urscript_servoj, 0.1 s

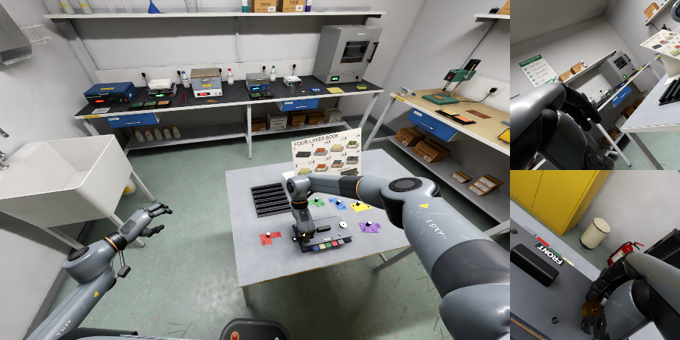R joints 68 35 -105 54 -70 86 13, 468 -186 53, 0 -1 -100, -96 -27 0, 17, tips 16 29 123, 25 64 125, 6 62 124, -13 41 58. L joints -35 42 1 102 -33 28 66, 439 360 171, 58 -27 -77, -70 32 -64, 46, tips 17 -15 123, 26 -78 125, 6 -78 125, -13 -40 67. Torso joints 842. Base. Head 3 45. Camera 133 4 750, 71 3 -70, 5 -100 0
servoj([1.1795, 0.6026, -1.8284, 0.9480, -1.2259, 1.5055, 0.2200]) # right
rq_move(209) # right
set_thumb([0.016, 0.029, 0.123]) # right
set_index([0.025, 0.064, 0.125]) # right
set_middle([0.006, 0.062, 0.124]) # right
set_ring([-0.013, 0.041, 0.058]) # right
servoj([-0.6028, 0.7277, 0.0261, 1.7837, -0.5770, 0.4955, 1.1434]) # left
rq_move(132) # left
set_thumb([0.017, -0.015, 0.123]) # left
set_index([0.026, -0.078, 0.125]) # left
set_middle([0.006, -0.078, 0.125]) # left
set_ring([-0.013, -0.040, 0.067]) # left
set_torso([0.842])
set_base([0.000, 0.000, 0.0000])
set_head([0.0474, 0.7793])

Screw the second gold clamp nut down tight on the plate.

servoj([1.1040, 0.6909, -1.7586, 0.9549, -1.0497, 1.4117, 0.5018]) # right
rq_move(249) # right
set_thumb([0.021, 0.061, 0.110]) # right
set_index([0.024, 0.046, 0.119]) # right
set_middle([0.006, 0.049, 0.118]) # right
servoj([-0.6037, 0.7249, 0.0287, 1.7784, -0.5750, 0.5025, 1.1392]) # left
set_ring([-0.013, -0.041, 0.066]) # left
set_torso([0.844])
set_base([0.000, 0.000, -0.0004])
set_head([0.0451, 0.7793])
